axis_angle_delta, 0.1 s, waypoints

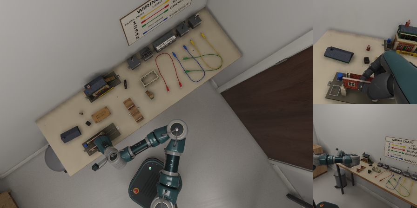R 496 -180 111, 29 39 -87, 85 -52 5, 0, tips 15 40 124, 17 54 125, 7 45 63, -10 42 56, -22 42 51. Base. Camera 276 -451 1277, 6 -9 -99, -84 -54 0

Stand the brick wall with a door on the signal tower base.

position: 0.1 -0.1 -0.1; rotation: -0.88 0.45 -0.13 1.3; thumb: 0.1 1.0 -0.3; index: 0.2 -0.9 -0.3; middle: 0.0 0.0 0.0; ring: 0.0 0.0 0.0; little: 0.0 0.0 0.0
base: 0.0 -0.1 0.0
